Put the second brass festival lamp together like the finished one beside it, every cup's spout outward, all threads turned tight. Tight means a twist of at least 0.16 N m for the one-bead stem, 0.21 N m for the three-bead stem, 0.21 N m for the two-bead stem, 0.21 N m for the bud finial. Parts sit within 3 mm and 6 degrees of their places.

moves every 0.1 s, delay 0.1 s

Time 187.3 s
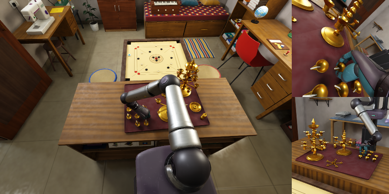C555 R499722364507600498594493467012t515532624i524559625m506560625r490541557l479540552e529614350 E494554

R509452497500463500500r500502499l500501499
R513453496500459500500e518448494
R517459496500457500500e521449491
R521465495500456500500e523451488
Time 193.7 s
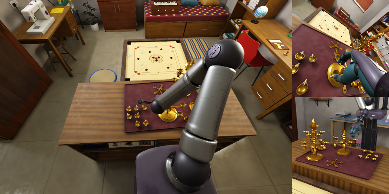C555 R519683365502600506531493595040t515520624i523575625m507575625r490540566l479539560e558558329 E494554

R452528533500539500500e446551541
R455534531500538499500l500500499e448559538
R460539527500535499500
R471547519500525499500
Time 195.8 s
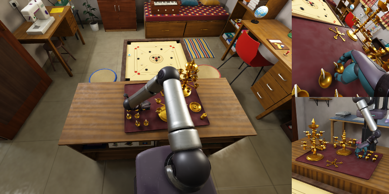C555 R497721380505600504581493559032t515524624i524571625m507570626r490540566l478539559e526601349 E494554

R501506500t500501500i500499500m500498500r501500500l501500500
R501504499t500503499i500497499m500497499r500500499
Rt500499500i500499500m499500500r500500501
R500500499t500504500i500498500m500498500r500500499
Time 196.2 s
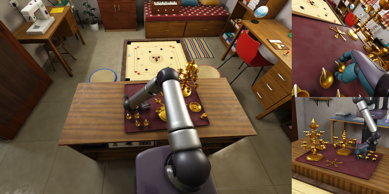C555 R497723380505600504581493559025t515528624i524568625m506567625r490541565l479539559e525603349 E494554

Rt500499500i500501500m500500501r500500501
Rt500504500i500498500m500497500r500500499l500500499
R501500499t500502500i500494500m500495500r500500501l500500501
Rt500502501i500491501m500495500
Rt500502501i500496500m500495500l500500501
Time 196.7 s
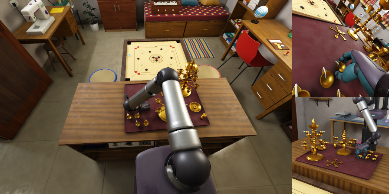C555 R497723380505600504581493559020t515530624i524566625m506564625r490540565l479539559e525603349 E494554

Rt499503501i500496500
Rt500501499i500498499m500499499
Rt500505498i499496499m500498499r500500498l500501498
Rt501510497i499494498m500496498r500500497l501500497
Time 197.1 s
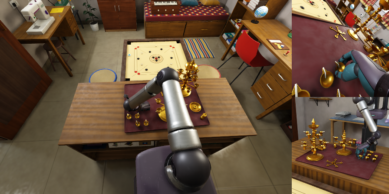C555 R497723380505600504581493559015t515531625i524561626m506561625r490540566l479539560e525603349 E494554

Rt501510497r500500497l501500497
Rt501510497i499494498m500496498r500500497l501501497
Rr500500497l501500497
Rr500500497l500500498
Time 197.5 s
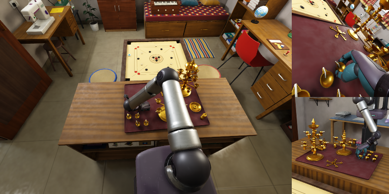C555 R497724380505600504581493559012t516533624i524560625m506559624r490540562l479540556e525603349 E494554

Rr500500497l500500498
hold
Rr500501497l500501498
hold
hold
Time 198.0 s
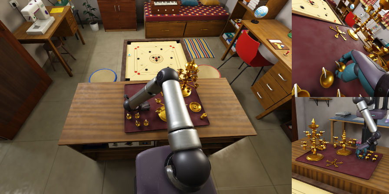C555 R497724380505600504581493559012t516533623i524560625m506559624r490541558l479540553e525603349 E494554

Rr499501499l500501499
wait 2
R501487499500503500500r500501499
R501473499500506500500
R501454500500510500500e512471497
R503442500500513500500
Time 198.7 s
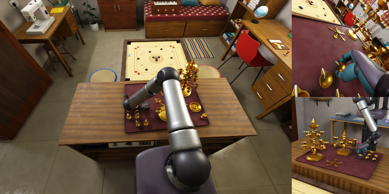C555 R497720380505600504582493557012t516533623i524560625m506559624r490542556l478541551e526601349 E494554

R507434500500515500500
R514432501500517500500
R526436503499519500500
R539444505499520500500
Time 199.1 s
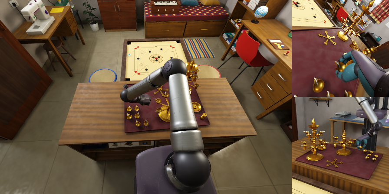C555 R499700380506600503590493543012t516533623i524560625m506559624r490542556l478541551e531587347 E494554

R552455507499520500500
R560465508500519500500
R565473509500519500500
R567477509500518500500e541486487
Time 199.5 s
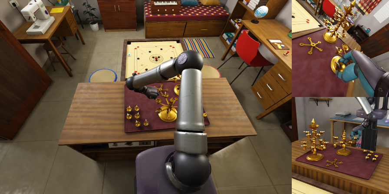C555 R514683383506600501598493521012t516533623i524560625m506559624r490542556l478541551e543576342 E494554

R568479510500518500500
R569482510500519500500
R569489510500522499500
R566501509500525499500
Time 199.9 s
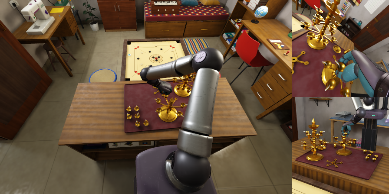C555 R536676386506600500600494500012t516533623i524560625m506559624r490542556l478541551e556571338 E494554

R554521507500528500500
R540537505500529500500
R523543502500524500500
R511538501500518499500
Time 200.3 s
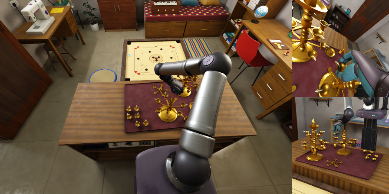C555 R555681389506600498595494469012t516533623i524560625m506559624r490542556l478541551e563577338 E494554

R503525499500511499500
hold
hold
hold
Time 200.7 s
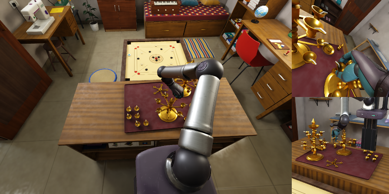C555 R558691389506600496588493454012t516533623i524560625m506559624r490542556l478541551e563586342 E494554

hold
hold
hold
R500499500
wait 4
R499500498500504501500
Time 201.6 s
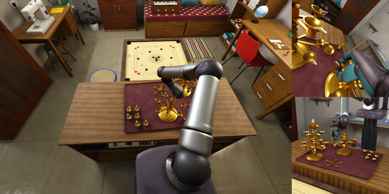C555 R558691389506600496588493454012t516533623i524560625m506559624r490542556l478541551e563587342 E494554

R499500497500508501500
R499501497
R500501498
R500503498m500497500
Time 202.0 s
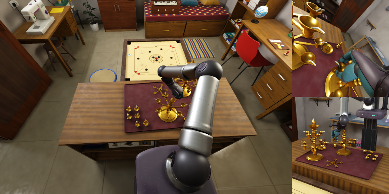C555 R557692389505600496585493448012t516533623i524560625m506559624r490542556l478541551e563588342 E494554

R500504498
R500506498
R500506499
R500506499
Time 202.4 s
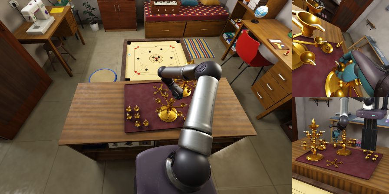C555 R557693388505600496585493447012t516533623i524560625m506559625r490542556l478541551e563589342 E494554

R500506499
R500499499
hold
hold
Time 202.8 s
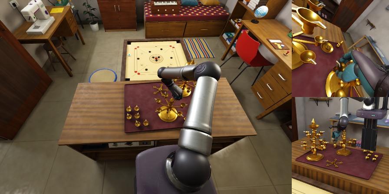C555 R557694389505600496585493448011t515534623i524560625m506559625r490542556l478541551e563590343 E494554

R501498499
hold
hold
R500495499
R500492499
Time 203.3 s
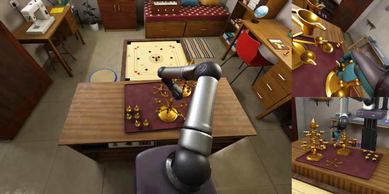C555 R557694388505600496585493448011t515534623i524560625m506559625r490542556l478541551e563589343 E494554

R500492499m499497498
hold
R500498499500501500500
hold
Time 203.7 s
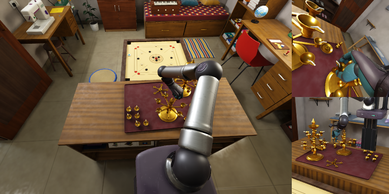C555 R557692389505600496585493448011t515534623i524560625m506559625r490542556l478541551e563588342 E494554

hold
hold
R501500498
R501501498
R501503498500501500500
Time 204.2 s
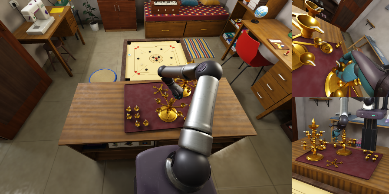C555 R557692388505600496584493447010t515534623i524560625m506559625r490542556l478541551e563588342 E494554

R500504499
R500505499
R500505499
R501505499
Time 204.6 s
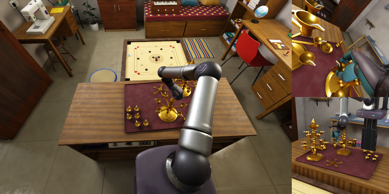C555 R558694388505600496584493446010t515534623i524560625m506559625r490542556l478541551e563589342 E494554

R500505499
R500505499
R500499499
hold
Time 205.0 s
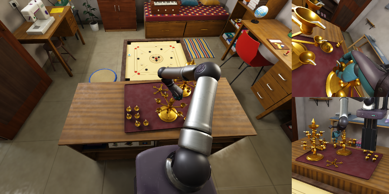C555 R558695388505600496584493446010t515534623i523560625m506558624r490542556l478541551e563590343 E494554

hold
hold
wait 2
R500495499
R500492499
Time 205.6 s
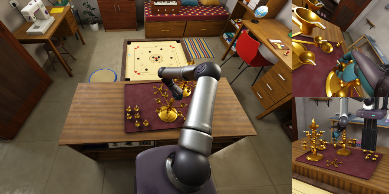C555 R558695388505600496584493446010t515534623i523560625m505558624r490542556l478541551e563590343 E494554

R500492499
hold
hold
hold
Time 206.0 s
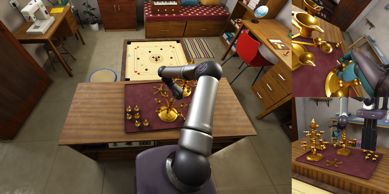C555 R558693388505600496584493446010t515534623i523560625m505558624r490542556l478541551e563588342 E494554

hold
R500500499501498500500
R499501500501496500500
R499503500501496500500
R499505500500497500500
R500506500
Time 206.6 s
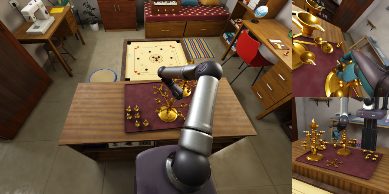C555 R557693389505600497586494449010t515534623i523560625m505558624r490542556l478541551e563588342 E494554

R500506499
R501506499
R500506499
R500498499
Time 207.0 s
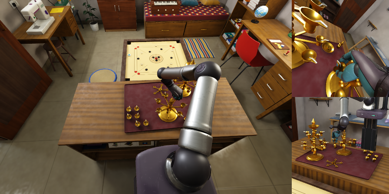C555 R557695389505600496586493450010t515534623i523560625m505558624r490542556l478541551e563589343 E494554

hold
hold
hold
hold
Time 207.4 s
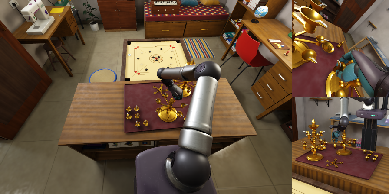C555 R557695389505600496586494450010t516534623i524560625m505558624r490542556l478541551e563589343 E494554

hold
R501496499
R501492499
hold
R500495499
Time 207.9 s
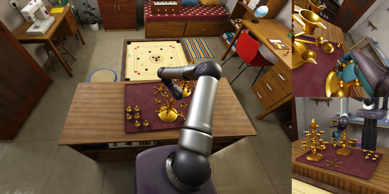C555 R557693389505600496586494450010t516534623i524560625m505558624r490542556l478541551e563589342 E494554

hold
hold
R500499499500499500500
R502500497500493500500
R503500496500487500500
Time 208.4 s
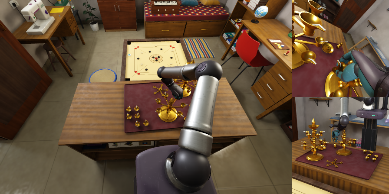C555 R557693389505600496587494450010t516534623i524560625m505558624r490542556l478541551e563588342 E494554

R503501496500488500500
hold
R500503499
R500504499
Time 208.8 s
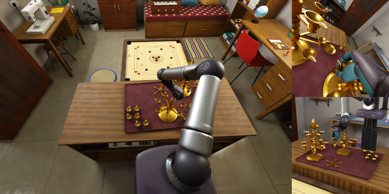C555 R558693388506600497592493461010t516534623i524560625m505558624r490542556l478541551e563586341 E494554

R500506499
R500505499t499508498i499494498m501498499
R500506499
R500499499
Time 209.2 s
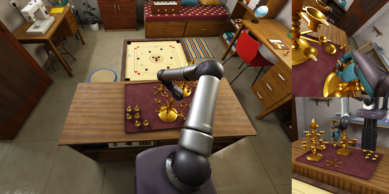C555 R558695388506600497592493461010t515534623i524560625m506559624r490542556l478541551e563587342 E494554

hold
hold
hold
hold
hold
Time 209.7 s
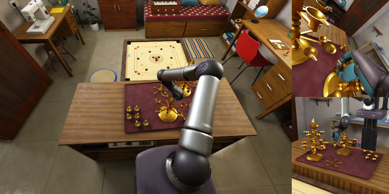C555 R558695388506600497592493461010t514534623i524559625m506559624r490542556l478541551e563587342 E494554

R500495499t502508498i499494499
R500492499
R500492499
hold
hold
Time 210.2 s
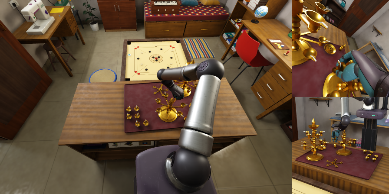C555 R558693388506600497592493461010t515534624i524559625m506559624r490542556l478541551e563586341 E494554

hold
R499487499
R496474499500499500500
R483462500500495500500
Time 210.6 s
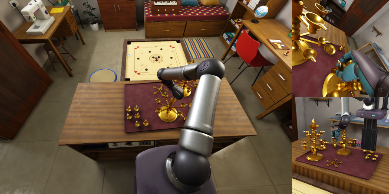C555 R558691388506600497592493461010t515534624i524559625m506559624r490542556l478541551e563585341 E494554

R467460501500490500500
R449471502500485500500
R438485503500482500500
R432498503500480500500
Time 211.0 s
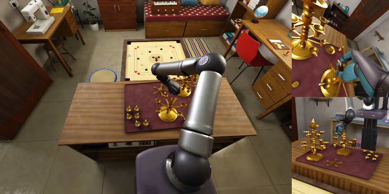C555 R546680389506600498596494472010t515534624i524559625m506559624r490542556l478541551e560577339 E494554

R430504503500479500500
R430509503501479500500
R432512502501479500500
R436521502501479500500
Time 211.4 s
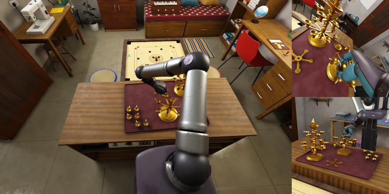C555 R523681390507600499600493496010t515534624i524559625m506559624r490542556l478541551e547578343 E494554

R442531502500479500500t502505498i499496498m500499500
R454546502500480500500
R468556501500481500500t502506498
R482563500501484501500t501507498i499495499
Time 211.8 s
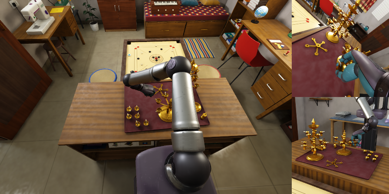C555 R504693392507600501598493520010t516534623i524559625m506559625r490542556l478541551e533586346 E494554

R493563499501486501500t501508498r500501500
R498555499501490501500t501509497i499494498m500498499
R501543499500492500500i499493498m500497499
R501526499
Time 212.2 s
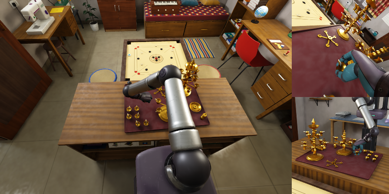C555 R501713392506600502594493535010t516534623i524559625m507559625r490543556l478541551e527599349 E494554

hold
R501503499t500508498i498494498m500498499
Rt500506499i499495499m500499500
hold
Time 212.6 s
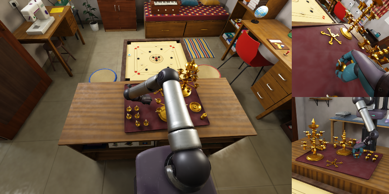C555 R501718392507600502593493537010t516534623i524559625m507558625r490543556l478541551e526604349 E494554

R501499499
Ri499496498
Rt501505499m499500500r500499501
R502499499t501504499i499497499l500500501
Rr500499502
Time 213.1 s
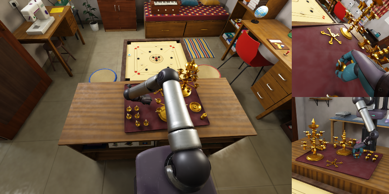C555 R501718392507600502593493537010t516534624i524559625m506559625r490543556l478541551e526604349 E494554

Rl501499502
Rt500504499
hold
hold
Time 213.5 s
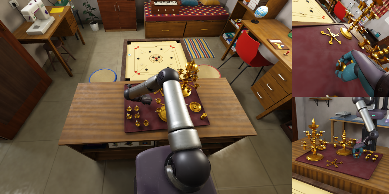C555 R501718392507600502593493537011t516533624i524559626m506559625r490542558l479541553e526604349 E494554

Rm501500500
R501501499r500500501
R501503499t500503499
R501505499
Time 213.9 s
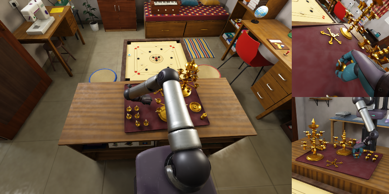C555 R501719392507600502593493537011t516533624i524559626m506559625r490542559l479540553e526604349 E494554

R501505499
R501505499
R501505500
R501505500t501505499m500499499
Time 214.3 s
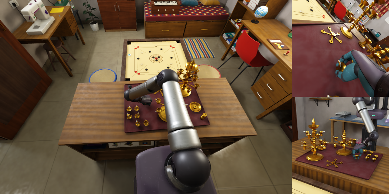C555 R501721391507600502593493537011t516533624i524559625m507559625r490542559l479540554e525605349 E494554

R501505500
R501505499r500500499
R501504499
hold
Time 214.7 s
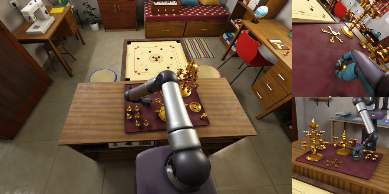C555 R501723392507600502593493537011t516533624i524559625m507559625r490542559l479540554e525607349 E494554

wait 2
R501499499t500503499i499497499
Rt500501500i500499500
Rt500499500i500501500m500501500
Rt500497500i500503500m500504500
Rt500495500i500505500m500506500
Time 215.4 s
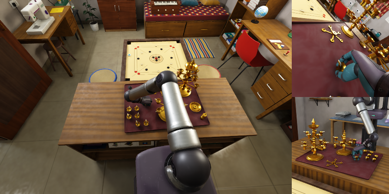C555 R501723392507600502593493537013t516532624i524560626m507560625r490542559l479540553e525608349 E494554

Rt500484500i500516500m500516500r500499503l500500502
Rt500488500i500513500m500513500r500498503
Rt500491500m500508500r500498504
Rt499496500r500499503l500500502
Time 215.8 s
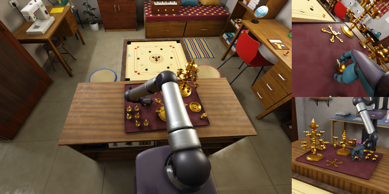C555 R501723392507600502593493537040t516519624i524574626m507575625r490540561l479540555e525608349 E494554

hold
Rr500500502l500500502
Rl500500502
Rr500500502
Rr500501501l501499502
hold
Rl500499501
hold
